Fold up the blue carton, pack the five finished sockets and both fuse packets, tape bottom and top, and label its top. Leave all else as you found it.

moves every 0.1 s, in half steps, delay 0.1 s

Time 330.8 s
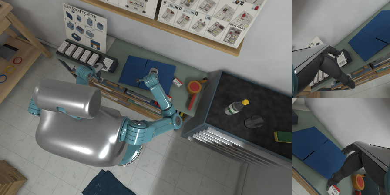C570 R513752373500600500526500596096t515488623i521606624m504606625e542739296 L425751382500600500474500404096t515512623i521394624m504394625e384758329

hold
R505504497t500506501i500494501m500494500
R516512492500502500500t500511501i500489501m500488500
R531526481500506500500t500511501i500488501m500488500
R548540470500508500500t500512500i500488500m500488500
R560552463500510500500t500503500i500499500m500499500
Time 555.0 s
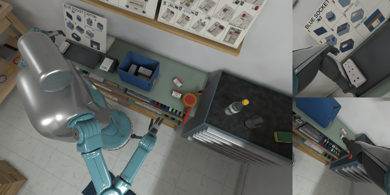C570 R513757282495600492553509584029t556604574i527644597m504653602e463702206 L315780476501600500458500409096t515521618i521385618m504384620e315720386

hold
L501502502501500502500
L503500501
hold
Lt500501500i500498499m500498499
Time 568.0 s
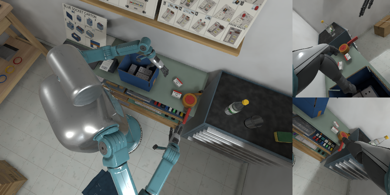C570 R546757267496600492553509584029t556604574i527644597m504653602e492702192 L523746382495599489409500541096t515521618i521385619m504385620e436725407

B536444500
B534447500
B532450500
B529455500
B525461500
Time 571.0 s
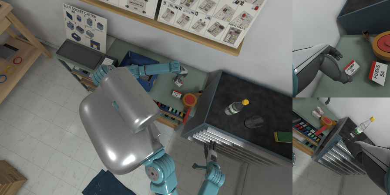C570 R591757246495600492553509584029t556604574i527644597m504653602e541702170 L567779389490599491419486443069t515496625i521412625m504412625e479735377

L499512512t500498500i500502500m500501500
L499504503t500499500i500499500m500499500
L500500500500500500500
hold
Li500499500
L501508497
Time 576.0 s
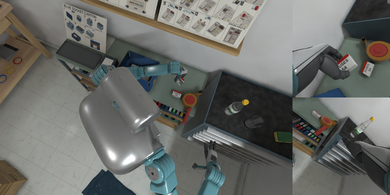C570 R591757246495600492553509584029t556604574i527644597m504653602e541702170 L560757377489599491424486437041t516483624i521427626m504427625e481735375

B495508500
B487521499
B480534499
B476541499
B476540499
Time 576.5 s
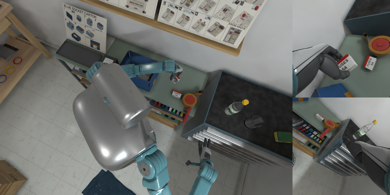C570 R581757251495600493553509584029t556604574i527644597m504653602e532702174 L550757382489599491423486437041t516483624i521427626m504427625e473735379

B479533499
B487520500
hold
hold
hold
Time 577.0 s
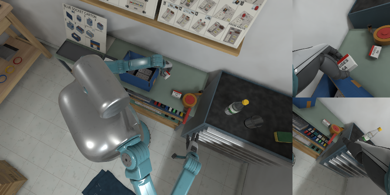C570 R567756258496600492554509584029t556604574i527644597m505653602e517702181 L536757388489599491423486437041t516483624i521427626m504427625e457735387

hold
hold
hold
hold
L488488495500502500500
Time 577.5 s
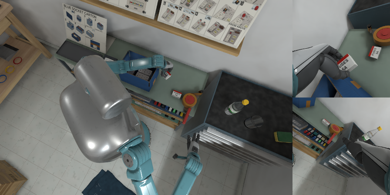C570 R568757257495600492554509584029t556604574i527644597m504653602e517702181 L537757388489599491423486437041t516483624i521427626m504427625e458735386

L467474493500506500500
L440454489501512502500
L418436487502518504500
L408424497502526504500e457482546
L406420512503534505500e448454580
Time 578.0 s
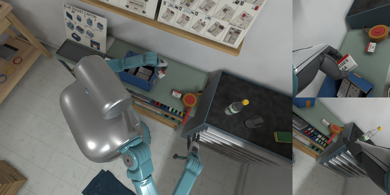C570 R568757257495600493554509584029t556604574i527644597m504653602e517702181 L524746386488599494417486445041t516483624i521427626m504427625e452735390

L411422536504540507500e431418609
L417428560504546507500e408390617
L414442577504548507500e376382598
L407460581504548507500e360396561
L404482572503546505500e359428521
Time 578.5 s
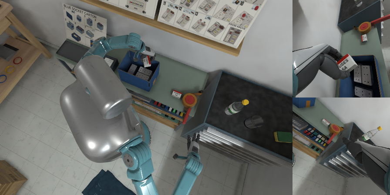C570 R568757257495600493554509584029t556604574i527644597m504653602e517702181 L501729399482598504404484479041t516483624i521427626m504427625e431715414

L403500561503544505500e360436498
L414516551503542505500e377438486
L427532541504540507500e412476475
L437546538504540507500e440520464
L456562549505538504500
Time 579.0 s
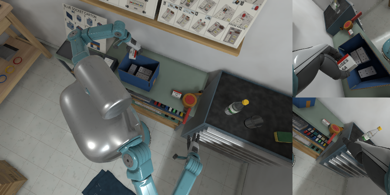C570 R568757257495600493554509584029t556604574i527644597m504653602e517702181 L479732413482597514404479517041t516483624i521427626m504427625e398700414

L478570557505534504500
L498560551505524504500
L506540537502514504500
L506518520501506502500
L501506506
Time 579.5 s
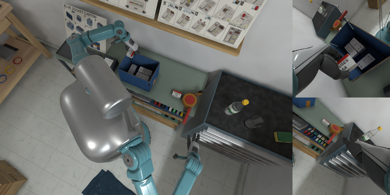C570 R568757257495600492554509584029t556604574i527644597m504653602e517702181 L476746425483596520410476537041t516483624i521427626m504427625e395705410

hold
hold
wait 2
L501518497
L501540497
L499568498t500485498i499510498
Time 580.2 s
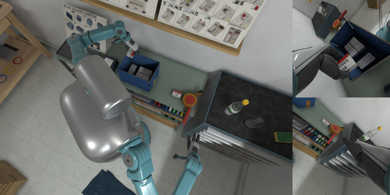C570 R568757257495600492554509584029t556604574i527644597m504653602e517702181 L476747425483596521410476537041t516483624i521427626m504427625e396705410

L499588498
L499600498
L500602500
L500600500
L500594500
